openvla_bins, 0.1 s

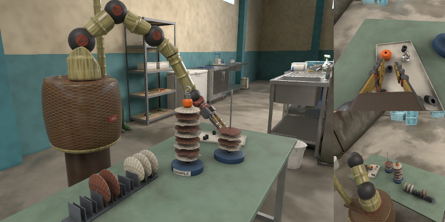R 334 119 1404, 63 76 -16, -46 21 -86, 30. Base. Camera 490, -2 -97 -24

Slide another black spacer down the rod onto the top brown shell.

128 127 128 128 128 128 58 128 128 128
